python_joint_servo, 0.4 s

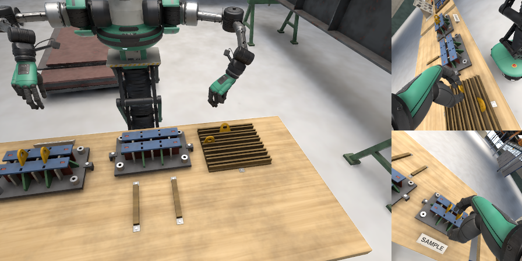R joints 89 84 -82 121 70 -66 40, 459 -322 269, 0 0 -100, 100 1 0, 52, tips 15 13 124, 24 80 125, 6 80 125, -10 40 66, -21 39 60. L joints 93 73 -96 88 117 -73 -68, 459 360 196, -2 14 -99, -21 97 14, 20, tips 15 -29 125, 24 -64 125, 6 -64 125, -10 -40 66, -21 -40 59. Torso joints 375. Base. Camera 1248 78 794, -71 17 -68, 19 98 4
right.servo_j([1.559, 1.473, -1.436, 2.112, 1.214, -1.145, 0.702])
right.gripper.move(0.052)
right.move_thumb(0.015, 0.013, 0.124)
right.move_index(0.024, 0.080, 0.125)
right.move_middle(0.006, 0.080, 0.125)
right.move_ring(-0.010, 0.040, 0.066)
right.move_little(-0.021, 0.039, 0.060)
left.servo_j([1.616, 1.270, -1.675, 1.529, 2.044, -1.267, -1.194])
left.gripper.move(0.020)
left.move_thumb(0.015, -0.029, 0.125)
left.move_index(0.024, -0.064, 0.125)
left.move_middle(0.006, -0.064, 0.125)
left.move_ring(-0.010, -0.040, 0.066)
left.move_little(-0.021, -0.040, 0.059)
torso.move(0.375)
base.move(0.000, 0.000, 0.000)

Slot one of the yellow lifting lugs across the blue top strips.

right.servo_j([1.562, 1.472, -1.434, 2.111, 1.216, -1.149, 0.701])
right.move_ring(-0.010, 0.040, 0.065)
left.servo_j([1.667, 1.216, -1.724, 1.482, 2.032, -1.411, -1.466])
left.gripper.move(0.019)
left.move_index(0.024, -0.063, 0.125)
left.move_middle(0.006, -0.063, 0.125)
torso.move(0.374)
